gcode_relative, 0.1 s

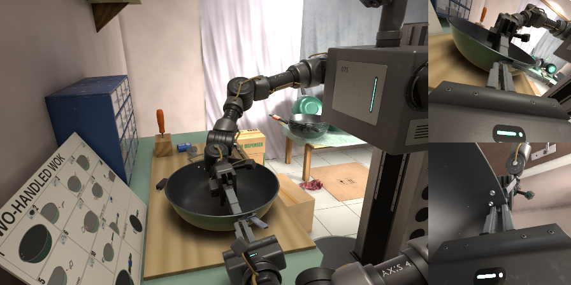R 573 222 86, -5 96 -28, 9 29 95, 12. L 571 254 72, -2 -100 1, -97 2 23, 7. Base. Camera 700 729 475, -15 -92 -36, -98 18 -5

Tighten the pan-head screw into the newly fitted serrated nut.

T1 G91 G1 X0.0 Y0.0 Z0.0 A0.0 B0.0 C0.0 S0.0
T2 G91 G1 X0.0 Y0.0 Z0.0 A0.0 B0.0 C0.0 S0.0
